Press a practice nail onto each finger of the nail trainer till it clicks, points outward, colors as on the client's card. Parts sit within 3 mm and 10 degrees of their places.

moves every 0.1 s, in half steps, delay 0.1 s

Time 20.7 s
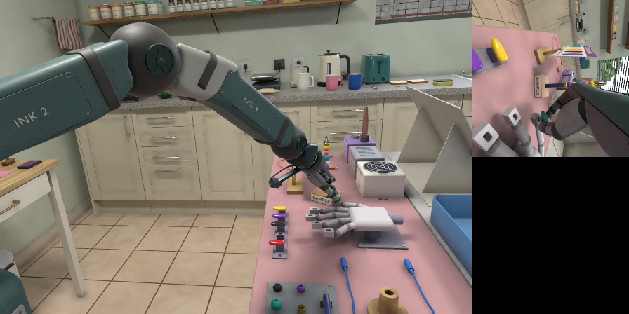C520 R557598443558581491518498598004t516533624i516559625m506545563e470507369

hold
hold
R500500500
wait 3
R499500498
R499502498
hold
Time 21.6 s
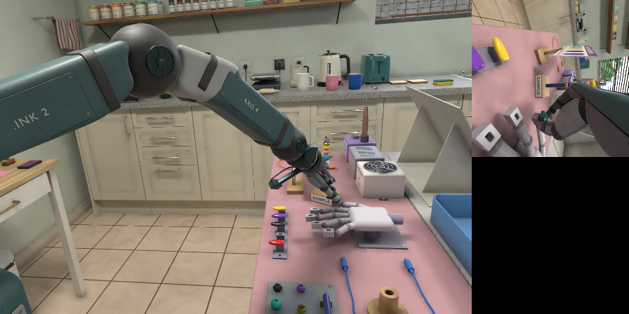C520 R557599443558581491518498598004t516533624i516559625m506545563e470507369

R500504500
hold
R500502500
R500502500
R500504500
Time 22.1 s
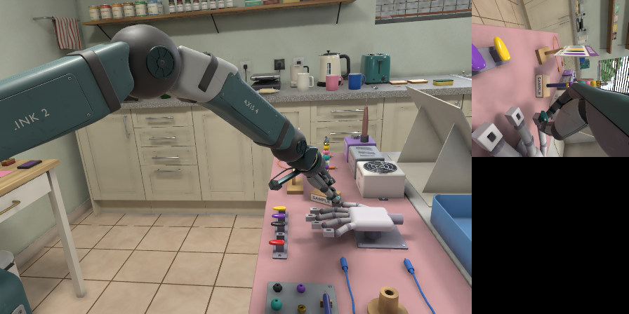C520 R557599443558581491518498598004t516533624i516559625m506545563e470507369

R500506500
hold
hold
hold
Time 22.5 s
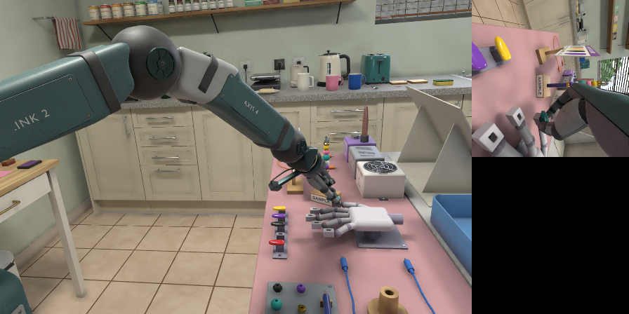C520 R557600443558581491518498598004t516533624i516559625m506545563e470508369

R499506498500496493500t502517494i503483494m500500502
R497506499503494489500t503528488i505472488
R500506500501500497500t504534484i507467483m500500501
R503506501500506512500
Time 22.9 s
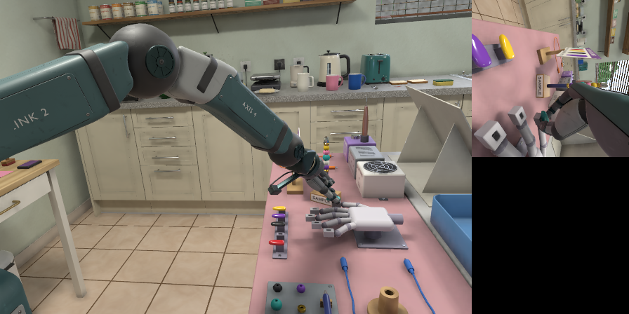C520 R557600443562578493516496599002t515534624i516558625m507545564e470507369

R506506501498512520500t505534483i506467482m500500499
R506506501498512520500i507467482
R502508499500504507500
R498510497502496492500
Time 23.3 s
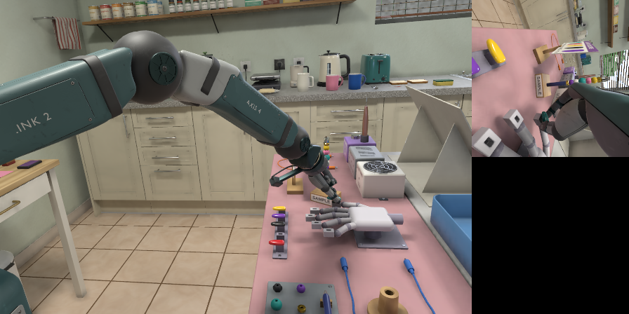C520 R557600443552585489522499597002t513535623i516558625m507545563e470509369

R496512498504492483500
R496512498504492483500
R499510498501498497500t508533484
R503510501498506513500
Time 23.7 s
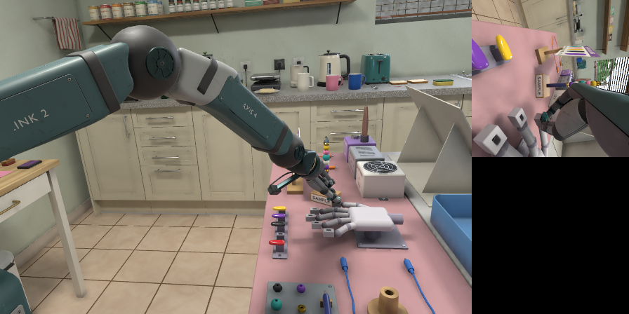C520 R557600443561579494518494598001t512535623i516558625m507545563e470508369

R507510500496510521500
R504510500497510518500
R502512499499504506500
R499514498500496493500
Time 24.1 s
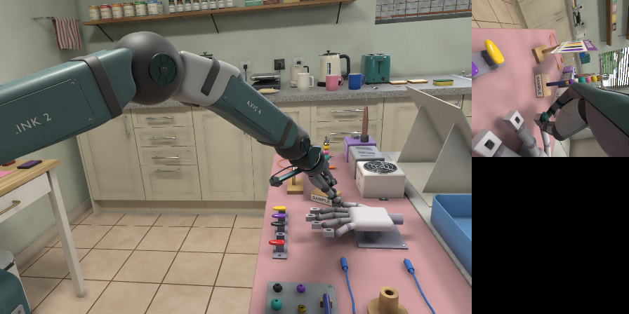C520 R557600443551585489524498597002t513535623i516558625m507545563e470510369

R498514497501496490500t510533483
R499512498
hold
R500512500498500501500
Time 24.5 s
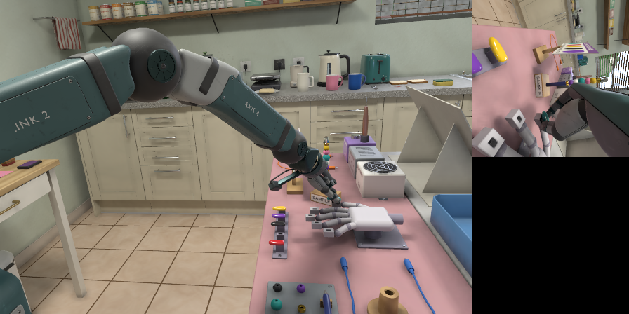C520 R557600443555583492521495598002t514535623i516558625m507545563e470509369

hold
R497514499500496493500
R496514498502494487500
R499514498501498497500
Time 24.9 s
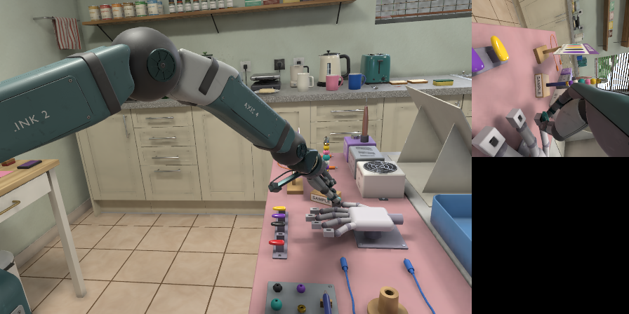C520 R557601443558581493520494598002t514535623i516558625m507545563e470508369

R503512501497506511500
R506512501495510519500
R504512502495508519500
R500512500499502506500
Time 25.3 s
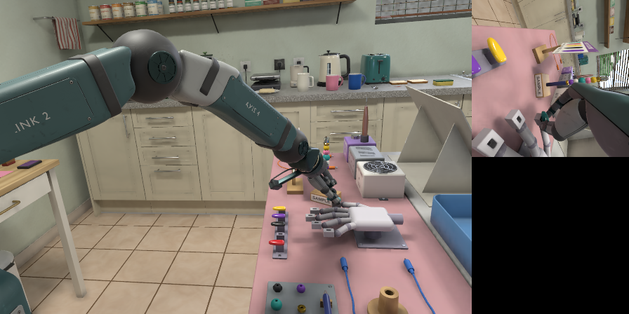C520 R557601443553584490523497597002t514535623i516558625m507545563e470509369

R496514498502496492500
R496516498502492485500
R496516498502492485500
R497514499500498496500
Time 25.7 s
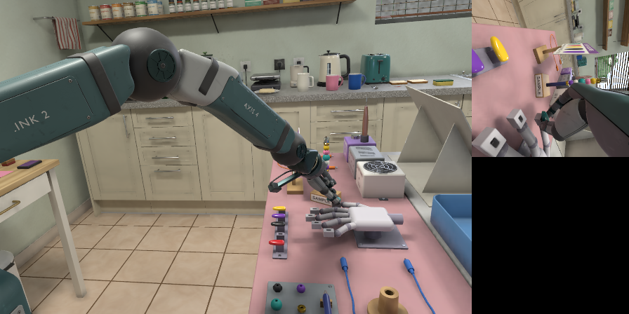C520 R557601443558581493520494598002t514535623i516558625m507545563e470508369

R503514501497504511500
R506512501495508519500
R504514500495510519500
R500514500499504506500
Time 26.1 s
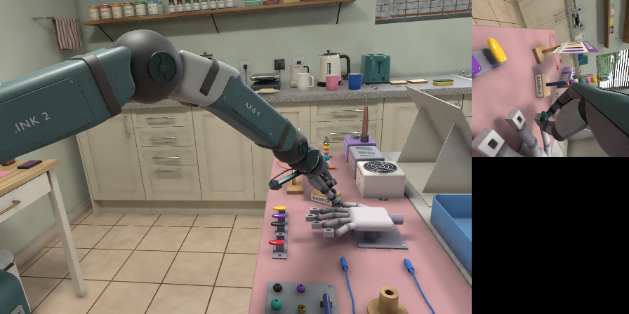C520 R557601443553584491523496597002t514535623i516558625m507545563e470509369

R497516499500496493500
hold
R499516498500498496500
Rt509533484
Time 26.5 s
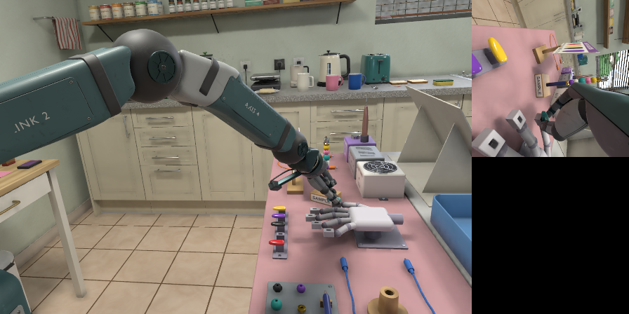C520 R557601443555583492522495597002t514535623i516558625m507545563e470509369

hold
Rt510535482i508465481
R497516499499498498500t509537480i508464479
R497518499500498496500
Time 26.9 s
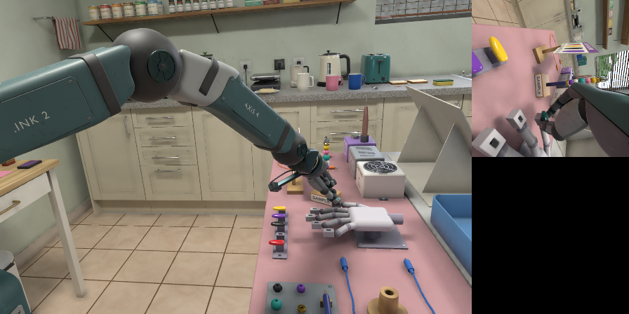C520 R557601443556583492522495597002t515535623i516558625m507545563e470509369

R500518500500500500500
R500518500500504507500
R503518501497506511500
R503518501497504511500
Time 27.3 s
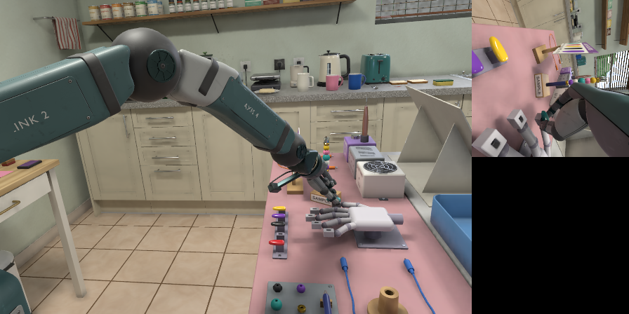C520 R557601443555583492522494597002t515535623i516558625m507545563e470509369

R500520500498502504500
R499520498501498497500
R497522499
hold
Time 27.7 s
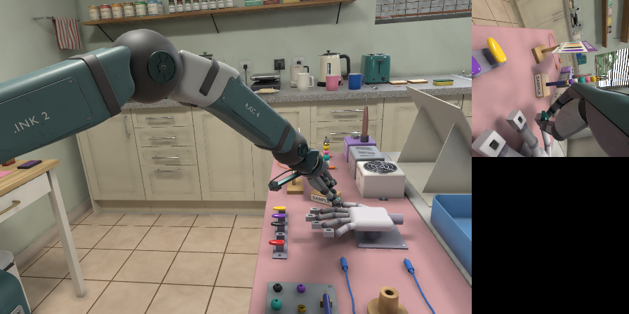C520 R557601443555583492523494597002t515535623i516558625m507545563e470509369

R500522500
hold
hold
R500518500498500501500t510535483i508466481m500500499
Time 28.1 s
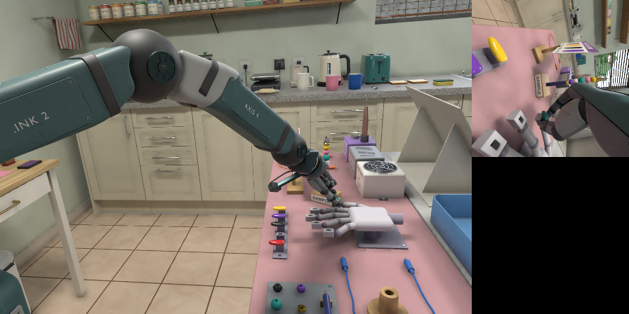C520 R557601443555583493523494597002t515535623i516558625m507545563e470509369

R500514500496498500500t509529487i506471486
R498510501496496500500t508525490i505475489
R498506501494496499500t507522491i504478490
R498504501t507521493i504480492
R497502499497498499500t506519493i503481492
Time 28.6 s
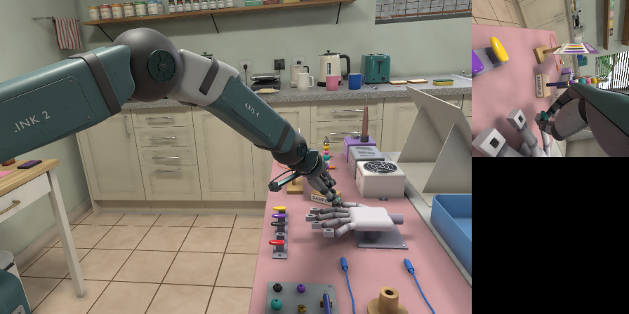C520 R557601443556582492521496598003t516534624i516558625m507545562e470509369

R497502499497498499500t504518494
Rt504517494i500482493
Ri502484494
Rt504517494
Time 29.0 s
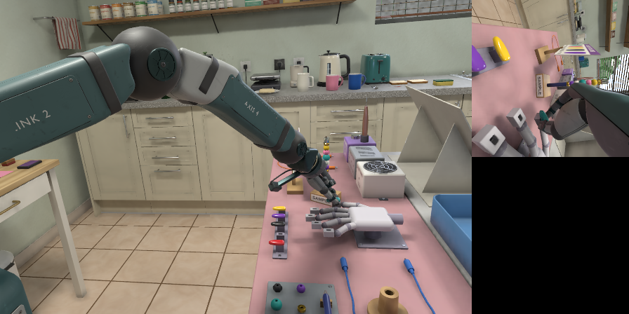C520 R557600443557582491519497598003t518534624i516558625m507545562e470508369

Rt503512496i502488496
Rt501504499i501496499
R500502500t500499500i500501500
Rt500497500i499503500
Rt501495500i500504500
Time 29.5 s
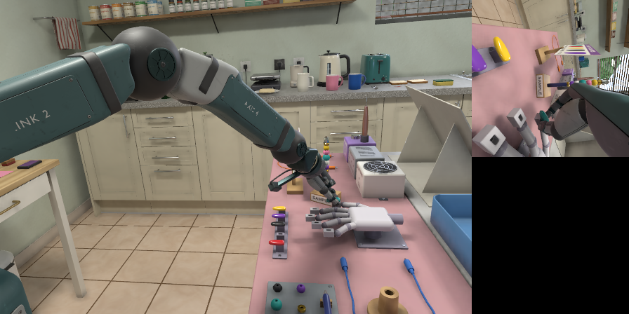C520 R557601443557582491519497598005t517533624i516560626m507545562e470508369

Rt500494500i500506499m500499505
Rt499497500m500499504
R500500500t498499500i499503500m500499507
Rm500500504
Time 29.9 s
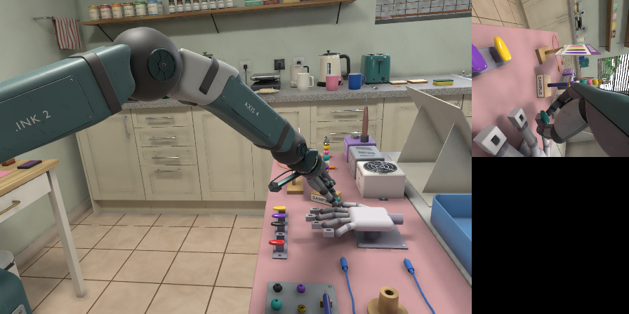C520 R557601443557582491519497598012t517527624i516565625m507544566e470508369

R500500500i500499500
R500496500i500499500m500500502
R497482499m500500502
R489470497499500503500m500500502
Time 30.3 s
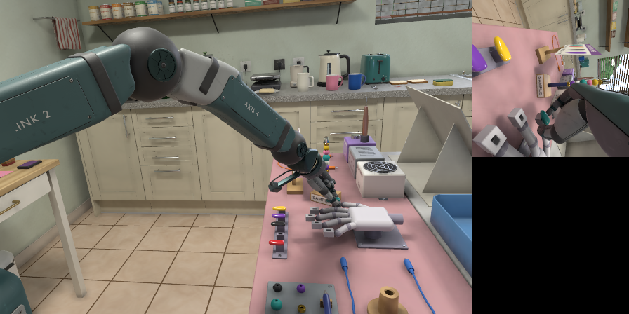C520 R557601443557582491519497598013t516527624i515566625m507544570e470508369

R460472492m500500502
R429484487500498504500m499500502
R408494484501496506500m499500502
R402498483501496506500m500500502
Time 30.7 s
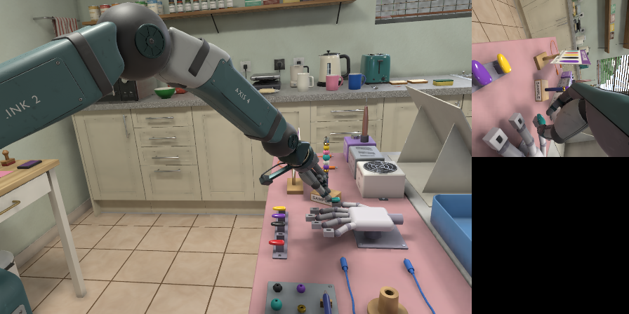C520 R549596442555583492519497598013t515527624i515566625m507543572e466499368

R405506483501496506500
R412514483501496506500
R429522487500498507500
R447528490500498504500
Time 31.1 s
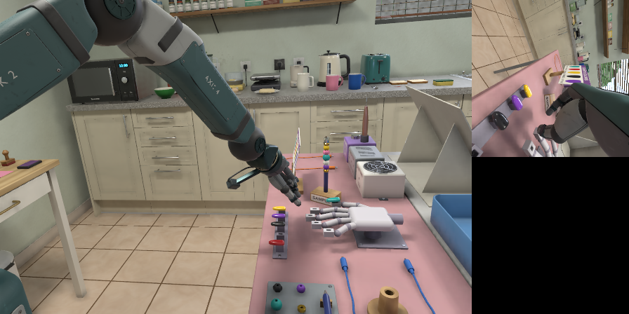C520 R530597438552585495516496599012t515527624i515566625m507543574e459488367

R464526494500498504500
R475518497
R487508498
hold
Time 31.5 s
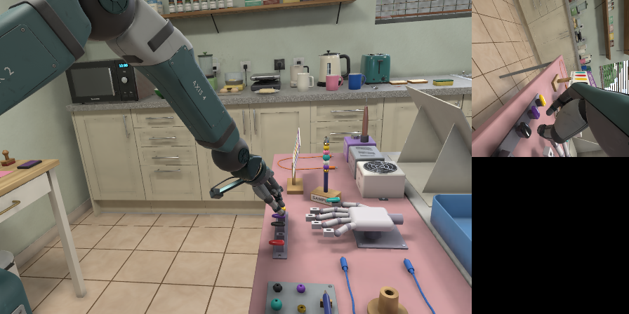C520 R521602437550586496515497599012t515527624i515566625m507543574e457487368

hold
hold
B496500500
B484500500
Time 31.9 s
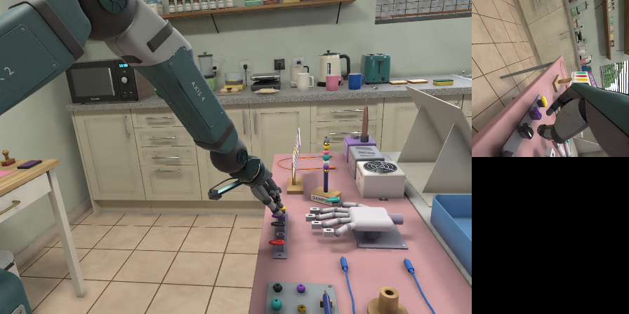C520 R521602437550587495515497599012t515527624i515566625m507543574e457487368

B467500500
B453500499
B448500499
B452500499
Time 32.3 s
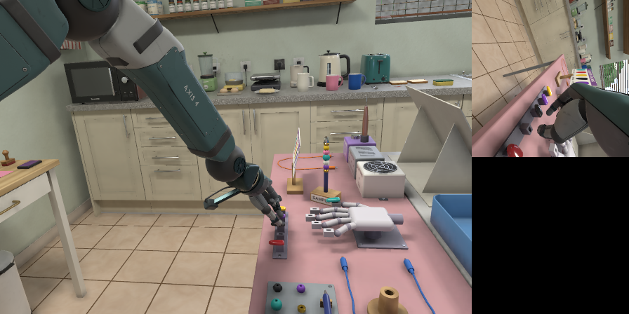C520 R519602422550587495515497599012t515527624i515566625m507543574e456487357

B463500500
B480500500
hold
hold
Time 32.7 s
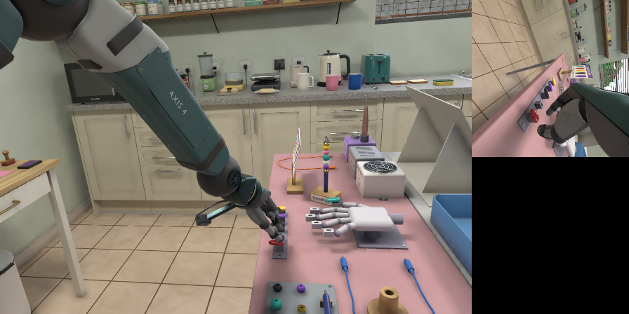C520 R517601409550587496515496599012t515527624i515566625m507543574e453487341

hold
hold
hold
hold
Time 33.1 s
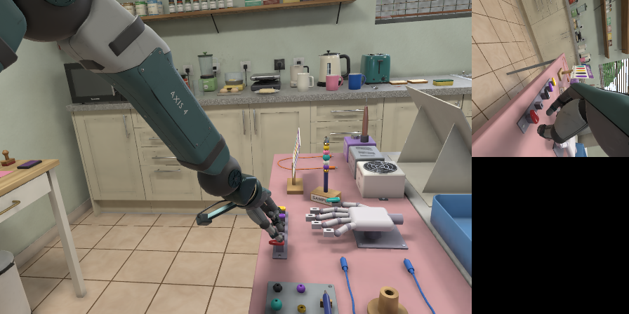C520 R517602410550587495515497599012t515527624i515566625m507543574e454487341

hold
hold
R498508501
R498518504
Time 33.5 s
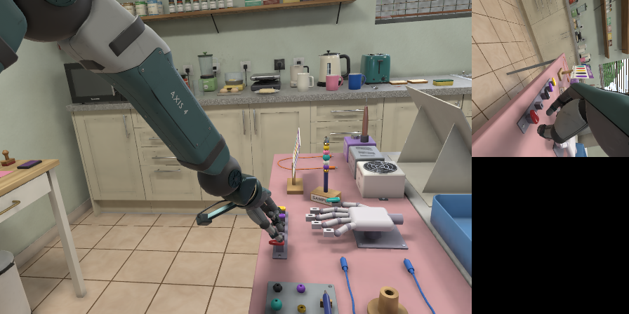C520 R517602410550587495515497599012t515527624i515566625m507543574e454487341

R498522504
R499518503
R500514500
R500512500
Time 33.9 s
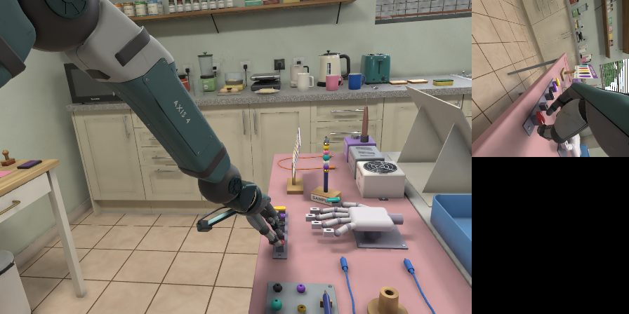C520 R517606411550587496515497599012t515527624i515566625m507543574e454490343

R500508500
R500504500
R500502500
hold
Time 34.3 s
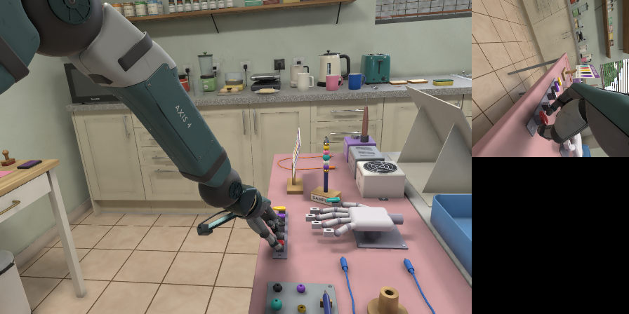C520 R517608410550587496515497599012t515527624i515566625m507543574e455491343

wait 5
Rt499504500i500495500
hold
Rt500504500i501494500
Rt500504500i501494500
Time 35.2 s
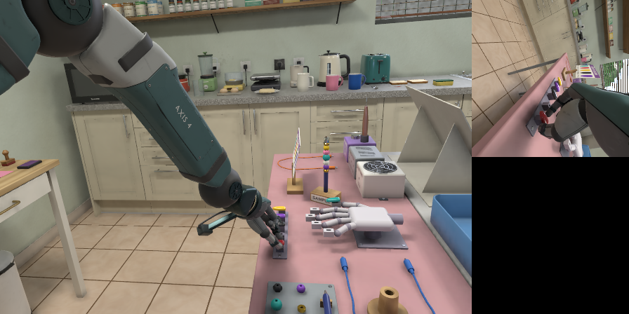C520 R517608410550587496515497599007t515531624i515562626m507543574e455491343

Rt500504500i500494500
Rt501500500i500498499
Rt501505498i501494497m500500499
R500502500t501510497i502490496m500500497
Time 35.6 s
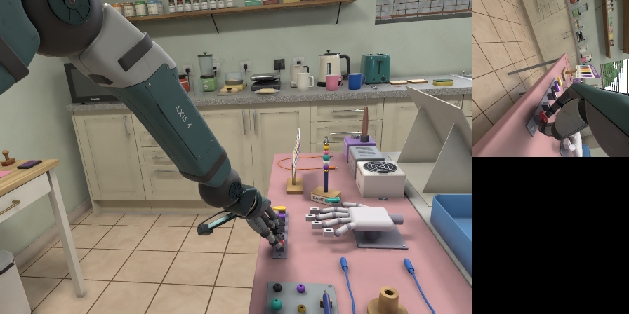C520 R517608411550587496515497599005t515531625i516559626m507543574e455491343

Rt501513496i502488496
Rm500500497
Rm500500497
Rm500500497
Ri502488496m500500497
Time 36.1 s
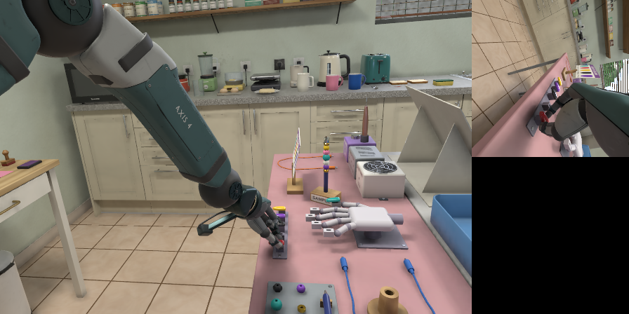C520 R517608410550587496515497599003t515533624i516558625m507544570e455491343

hold
Rm500500497
R500500500t502511497i502489496m500500497
R500498500t502510497i502490497m500500497
R500494500t501509497i501491497m500500497
R500492500m500501498
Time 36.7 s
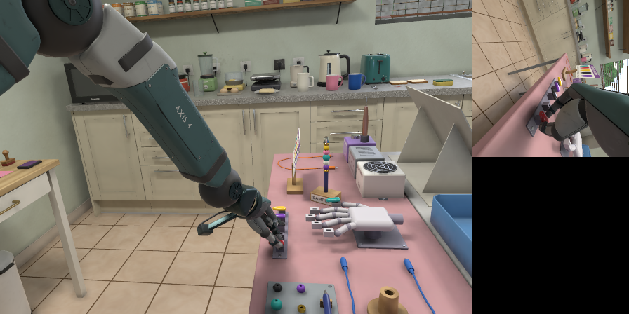C520 R517608411550587496515497599003t515533624i516558625m507544565e455491343

R500488500
R500486500t501509498
R500480500i501492497
R500474500
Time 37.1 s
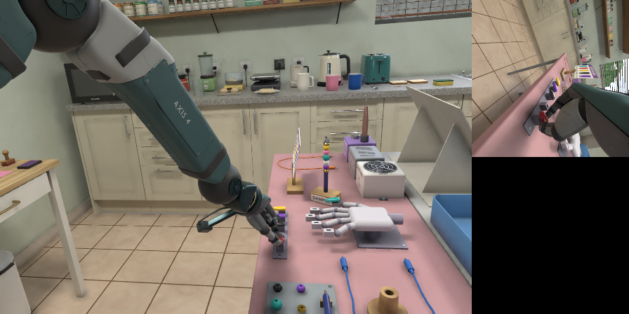C520 R517606410550587496515497599004t515533624i516558625m507545563e454490343

R500466500
R500462500
R500464500
R500472500
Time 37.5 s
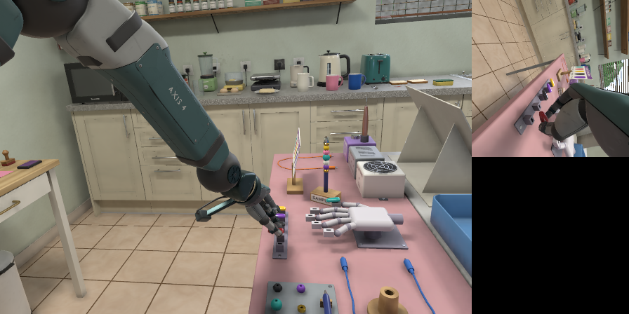C520 R517599410550587496515497599004t515533624i516558625m507545563e453485341

R500484500
hold
hold
Ri501492498
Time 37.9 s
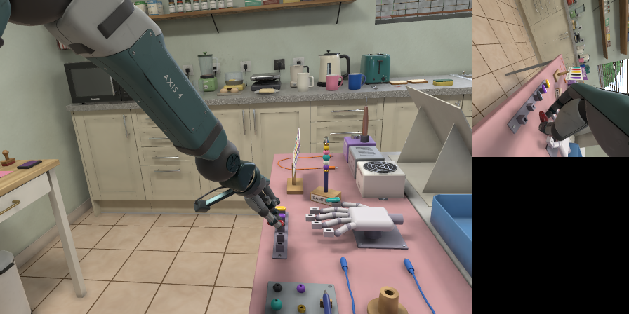C520 R517595411550587496515497599004t515533624i516558625m507545563e451483339

hold
hold
hold
B504500500
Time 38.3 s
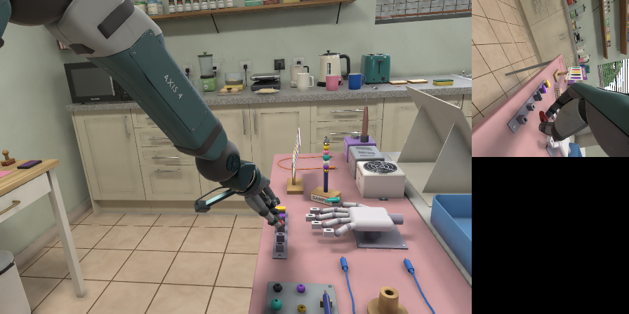C520 R517595411550587496515497599004t515533624i516559626m507545563e452483339

B515500500
B526500500
B528500500
B518500500
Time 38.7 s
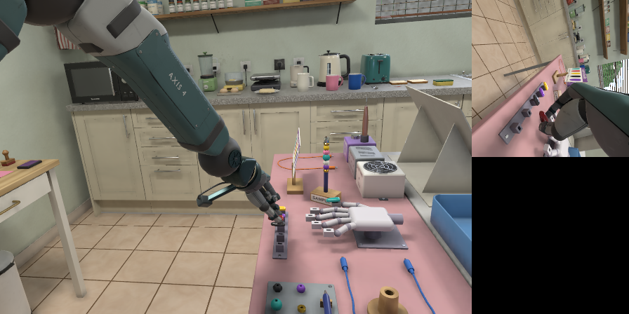C520 R518595418550587496515497599004t515533624i516559626m507545563e452483345

hold
hold
R499498498
hold
